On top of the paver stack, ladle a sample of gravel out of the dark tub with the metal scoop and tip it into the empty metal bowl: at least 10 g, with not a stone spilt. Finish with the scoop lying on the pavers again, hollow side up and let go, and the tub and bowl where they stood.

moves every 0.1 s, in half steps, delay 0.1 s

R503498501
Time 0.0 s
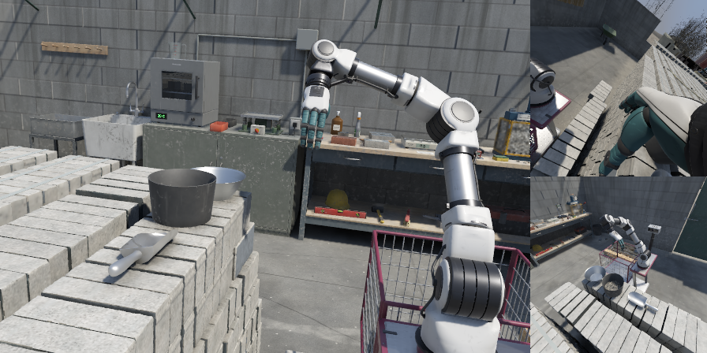C515 R537545518500600500479500402096t515488623i521606624m504606625r487607622e625528527

R501498497
R498498494501504502500
R485498482501510504500
R471498464500518504500
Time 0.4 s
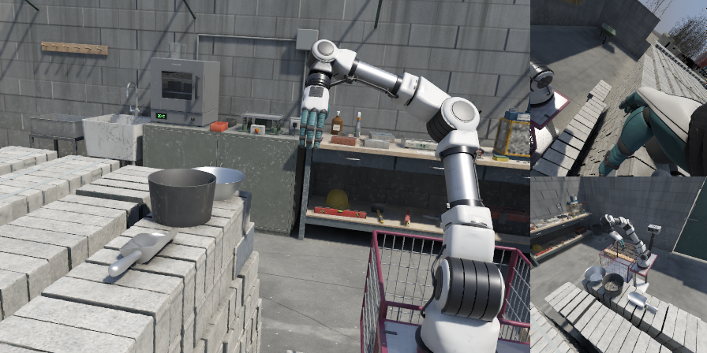C515 R535545516499600501477500403096t515488623i521606624m504606625r487607622e625528526

R451498440500528506500
R436498422502536510500
R422500410502544512500
R414500400503548514500
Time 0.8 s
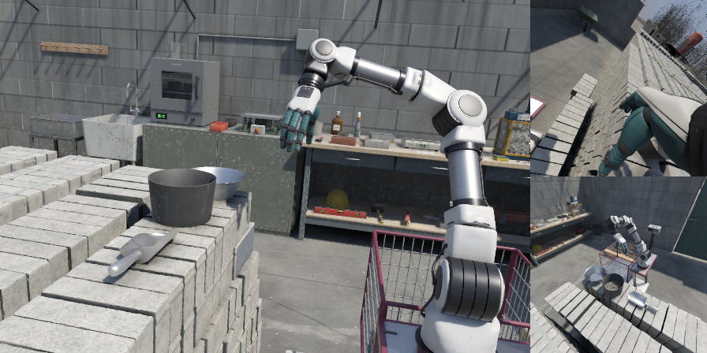C515 R522545502494600502454500411096t515488623i521606624m504606625r487607622e625521516

R411500393503550514500e492444400
R413500396503550514500e487446389
R410500395504550516500e479450379
R410500393502550516500e471454370
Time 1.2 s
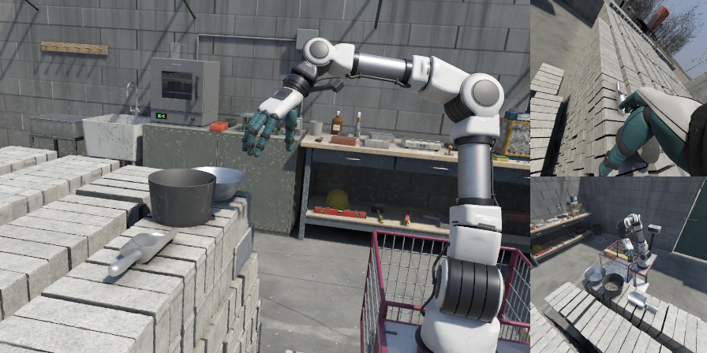C515 R503546480488599508427497432096t515488623i521606624m504606625r487607622e622510494

R410500393502550516500e464462362
R410500395503550514500e454474359
R410500393503550514500
R407500392504550516500
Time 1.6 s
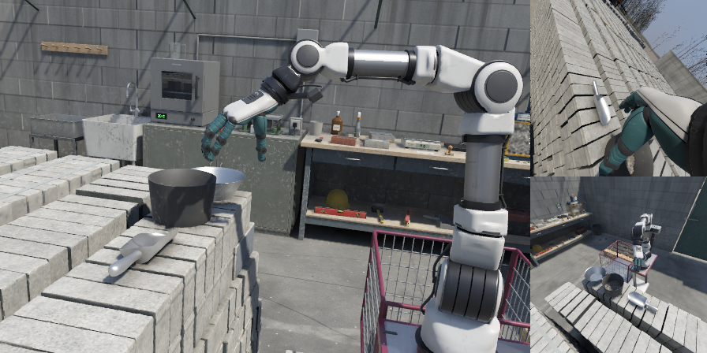C515 R484546458483597516408490462096t515488623i521606624m504606625r487607622e612504466

R411500397504548516500
R414500400503546514500
R429498416502540512500
R442498434502532510500
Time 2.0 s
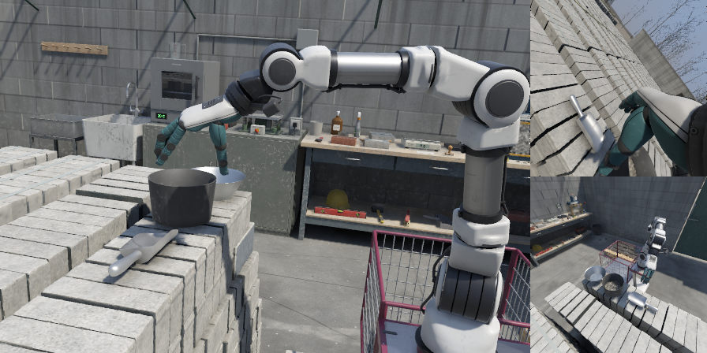C515 R466547439482595524402483492096t515488623i521606624m504606625r487607622e598507438

R464496456501520508500
R480498476500512504500
R495496491
R499496498501502502500
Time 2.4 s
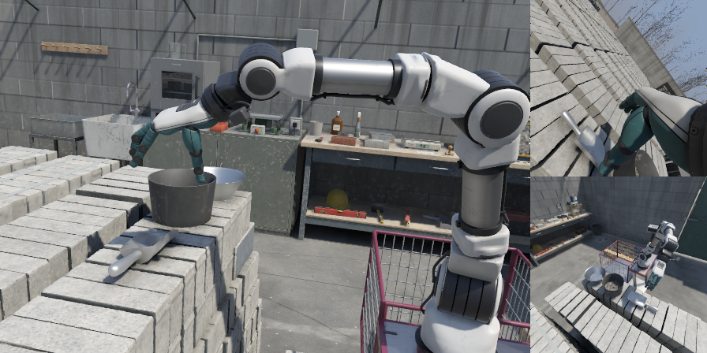C515 R460547432481595526402480503096t515488623i521606624m504606625r487607622e593511427

hold
hold
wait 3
R503494503
R506492504
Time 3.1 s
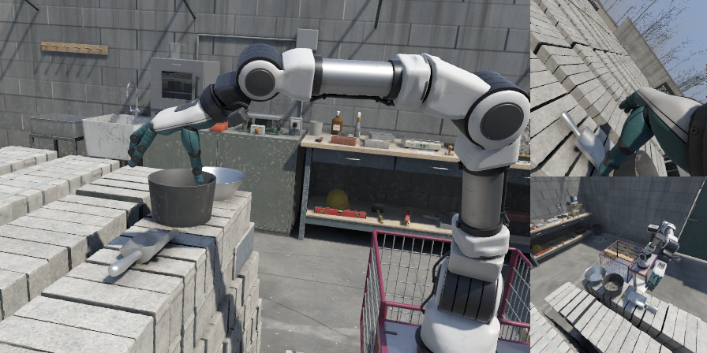C515 R460547432481594527402479503096t515488623i521606624m504606625r487607622e593511427

hold
hold
hold
R500502504499502496500
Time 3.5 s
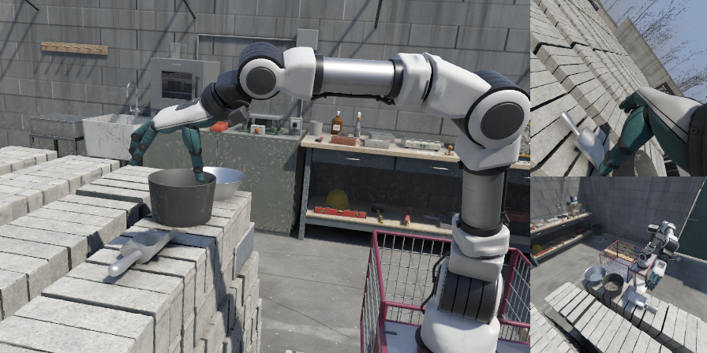C515 R461547432481594527402479503096t515488623i521606624m504606625r487607622e593511427

R495512508497504493500
R484530515493506488500
R475544518488510481500
R468558523486514475500
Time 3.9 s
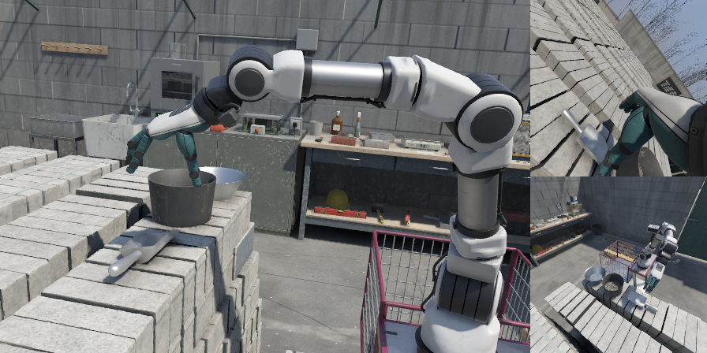C515 R457554435493597522401490509096t515488623i521606624m504606625r487607622e586514426

R465564526487514473500
R467562526487512473500
R472552522486512475500
R480536516489510483500
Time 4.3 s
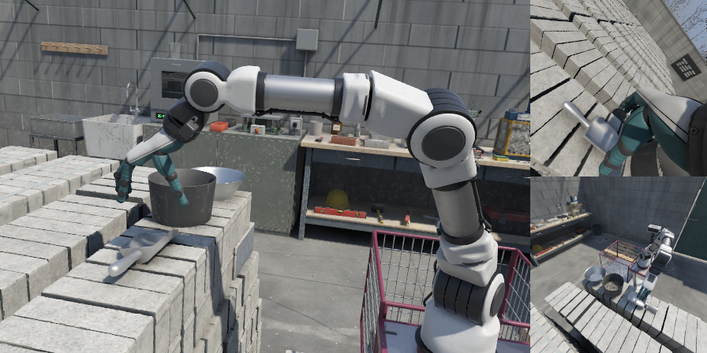C515 R451567439512598513402510518096t515488623i521606624m504606625r487607622e569522425

R489520511495506491500
R498506505
hold
R503496501500500500500
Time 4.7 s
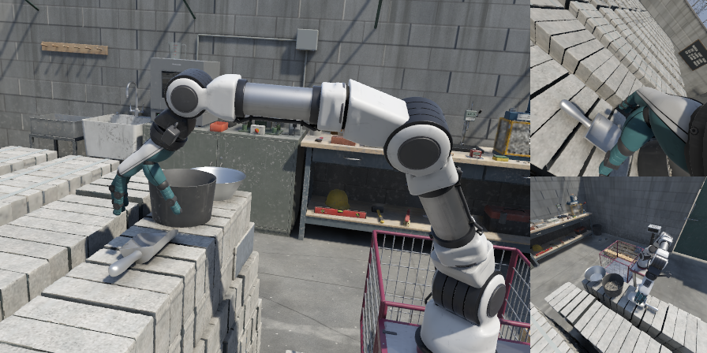C515 R450569440515598511403512520096t515488623i521606624m504606625r487607622e565524426

hold
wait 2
R503496503
R503500503t500503501i500498501m500499500r500497500
R503504503t500513503i500493502m500496500
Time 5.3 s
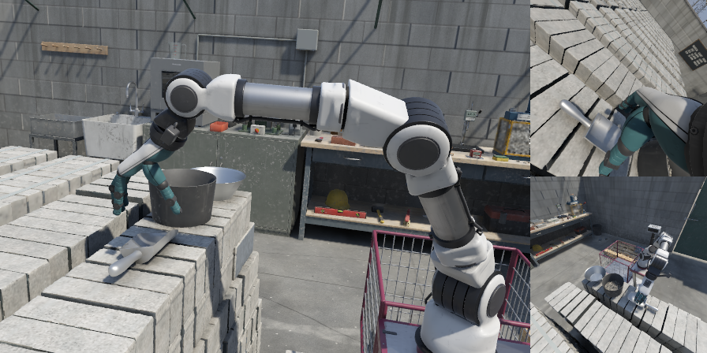C515 R450569440515598511403513520096t515489624i521604625m504606625r488605622e564524426

R503518501t500505501i500497501m500498500e498506490
R503534501t500499500i500501500m500498500e497506486
R503546501i500502499
R501548504t500496499
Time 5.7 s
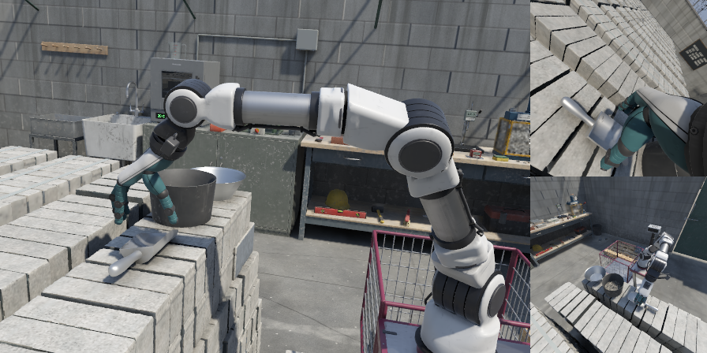C515 R449576440515598511403513520096t515492624i521603625m504603625r488604622e565525424

R501544504
R503538501
R503524503
R503514501
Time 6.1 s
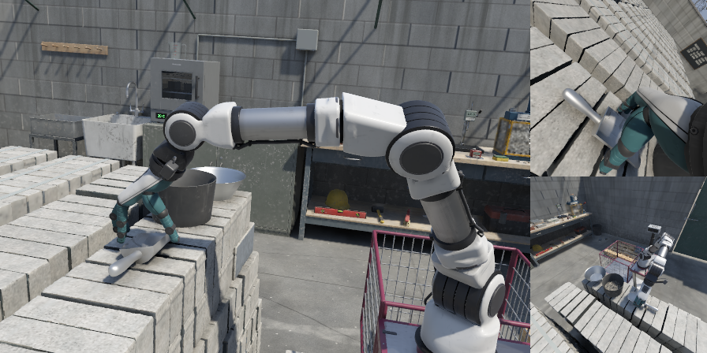C515 R449585440515598511403513520096t515490624i521599626m504603625r488604622e564525423

hold
R503498501
Rt500507501i500501499m500495500r500495500
hold
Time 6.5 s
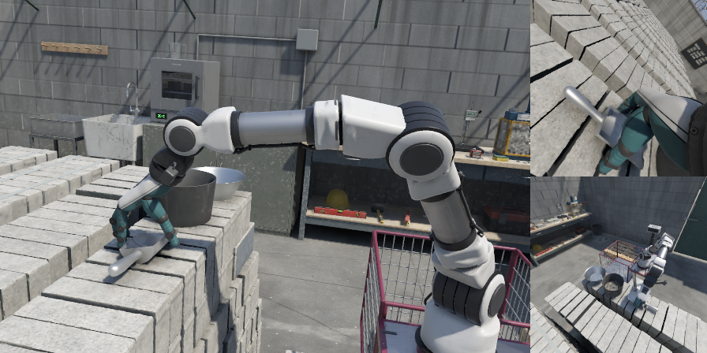C515 R449585440515598511403513520090t515494624i521597627m504601625r488601622e564526422

Rt500506500m500495500r500495500
Rt500504500m500495500r500495500
Rt500504500m500495500r500495500
Rt500505500m500495500r500495500
